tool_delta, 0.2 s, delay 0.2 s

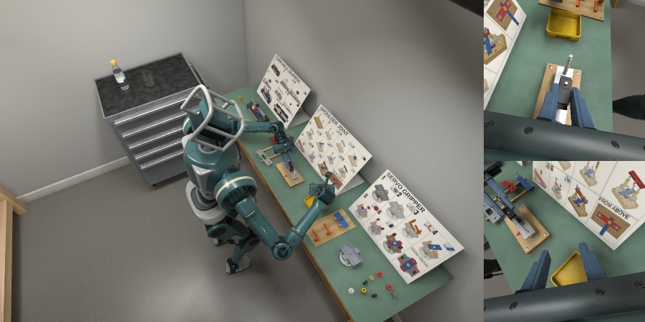R 301 1283 788, 5 70 71, 100 1 -8, 45. L 177 1326 966, 31 70 -64, -90 0 -43, 19. Base. Camera 1427, -5 80 60, 100 6 0

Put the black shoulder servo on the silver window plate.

R500500500 L495499508500500500481 B500500500
